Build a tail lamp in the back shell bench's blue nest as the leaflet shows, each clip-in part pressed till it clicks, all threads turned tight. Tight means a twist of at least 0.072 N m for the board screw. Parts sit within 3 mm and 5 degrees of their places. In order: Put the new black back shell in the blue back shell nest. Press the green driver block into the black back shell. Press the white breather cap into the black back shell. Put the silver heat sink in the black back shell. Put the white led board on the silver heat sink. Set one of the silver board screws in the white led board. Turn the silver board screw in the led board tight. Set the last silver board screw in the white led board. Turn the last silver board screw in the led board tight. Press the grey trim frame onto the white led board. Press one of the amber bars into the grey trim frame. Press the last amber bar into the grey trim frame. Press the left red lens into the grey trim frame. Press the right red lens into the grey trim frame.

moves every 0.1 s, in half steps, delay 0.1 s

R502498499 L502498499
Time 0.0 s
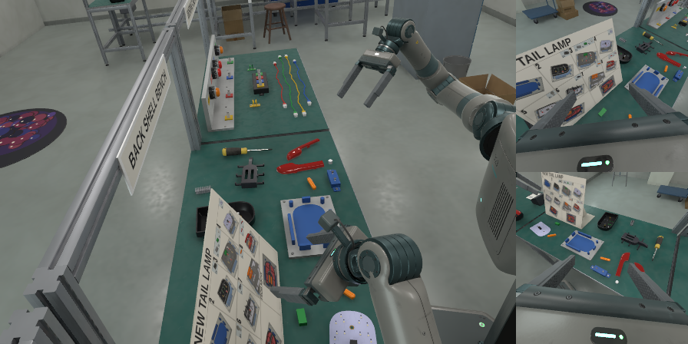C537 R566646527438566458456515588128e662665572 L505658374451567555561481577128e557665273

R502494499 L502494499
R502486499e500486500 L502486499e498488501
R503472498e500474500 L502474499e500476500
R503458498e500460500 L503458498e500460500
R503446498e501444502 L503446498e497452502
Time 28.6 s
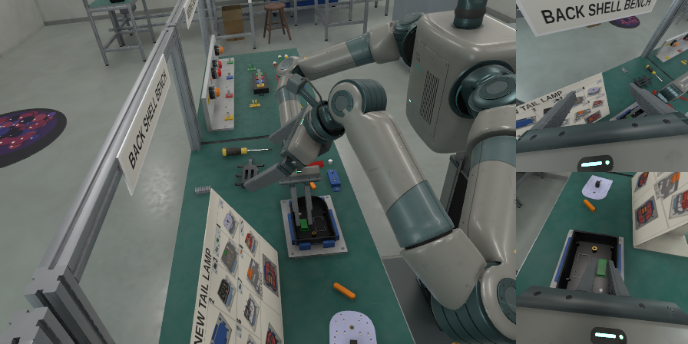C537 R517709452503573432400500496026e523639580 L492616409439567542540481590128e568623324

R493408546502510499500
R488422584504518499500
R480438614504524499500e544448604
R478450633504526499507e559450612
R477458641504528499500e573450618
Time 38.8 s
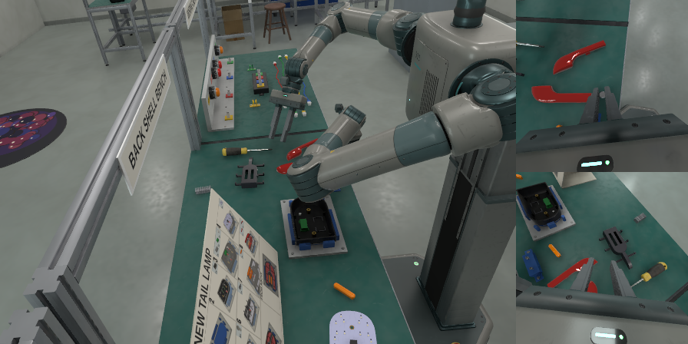C537 R502687542466581452418500558040e578610637 L550706539483585550595500532014e521646431

L450438401500448500500
L441452380500438500500
L435464369500432500500
L432472365498430501500e504508426
L432484362498430501500e500492427
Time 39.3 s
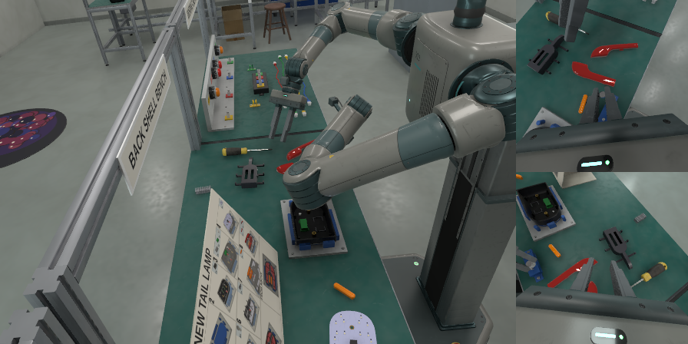C537 R502687542466581452418500558040e578610637 L539693518467585540576499565014e519643419

L434492361498430501500e486452432
L436502359498430501500e481432431
L436508359497430500500e482424432
L438518360499430498500e491432431
L441526368499434498500e497444433
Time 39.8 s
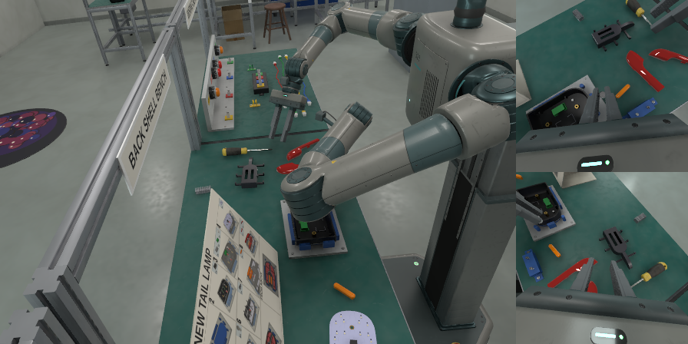C537 R502687542466581452418500558040e578610637 L524691488451585517532499595014e517634402

L456544396500448500500e503468452
L472560432498466501500e507500471
L489558466
L497546485
L502526496500498500500
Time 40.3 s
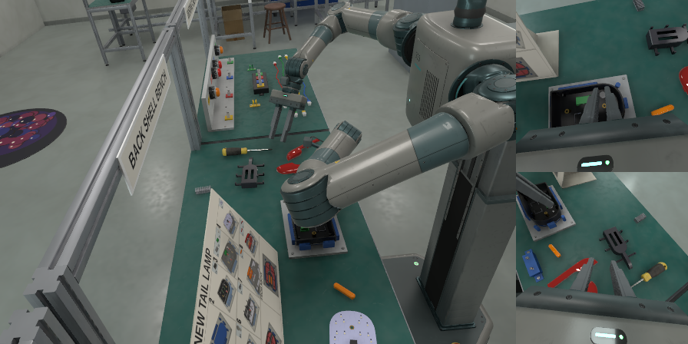C537 R502687542466581452418500558040e578610637 L514701468448585498497500600014e517629392

hold
hold
hold
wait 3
L502502496
L501506494
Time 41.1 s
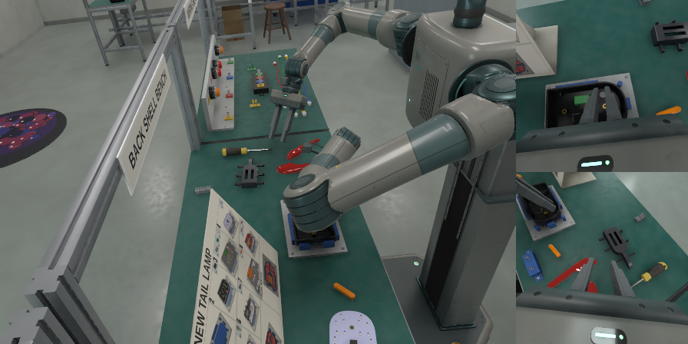C537 R502687542466581452418500558040e578610637 L514705467448585498496500600014e518631392

hold
hold
L502504496
L503510498
L503514498
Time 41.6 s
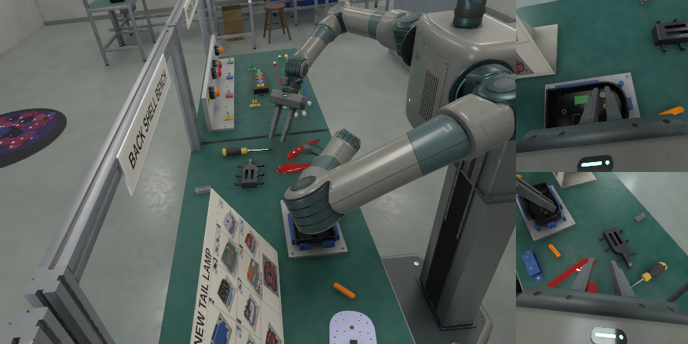C537 R502687542466581452418500558040e578610637 L514706467448585498496500600014e518632391

L503514498
hold
L502504499
hold
hold
L500512497
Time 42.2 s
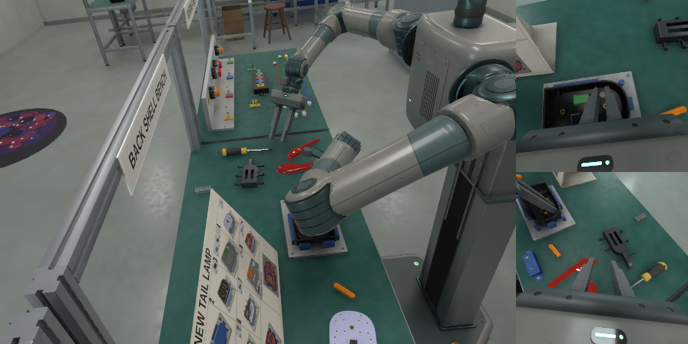C537 R502687542466581452418500558040e578610637 L514708467448585498496500600014e519633391

L500518497
L500524497
L500530497500500497500
hold
R499500498
hold
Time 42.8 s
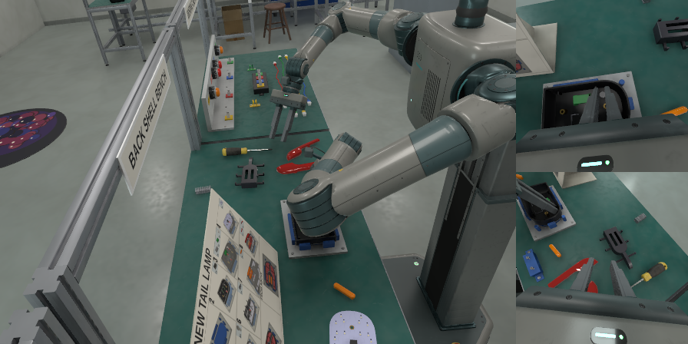C537 R502687542466581452418500558040e578610637 L514708467447585498495500600015e519634391

hold
hold
L502514499e499498498
L502502499499500496510
L502500499499500496507
